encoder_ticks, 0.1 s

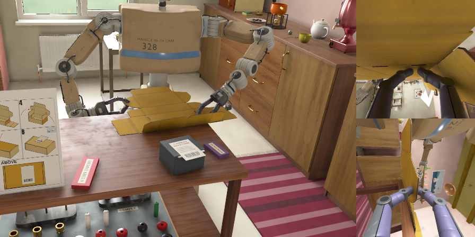R joints 35 44 -86 64 42 86 81, 321 -184 808, -8 95 30, 7 -29 95, 0, tips 0 -11 145, 0 2 145. L joints 98 41 -122 93 -12 17 -13, 493 125 816, 24 -73 -64, 95 30 1, 7, tips 0 12 145, 0 -12 145. Torso joints 392. Base. Camera 1860 -244 1497, -88 18 -44, 16 98 6
2450,2551,1074,2778,2530,3022,2967,0,0,-11,145,0,2,145,3160,2519,665,3110,1909,2237,1900,7,0,12,145,0,-12,145,392,0,0,2048

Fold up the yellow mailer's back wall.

2448,2538,1107,2745,2508,3059,2976,0,0,7,135,0,-26,127,3154,2509,667,3105,1906,2235,1905,12,0,14,145,0,-13,146,391,0,0,2048
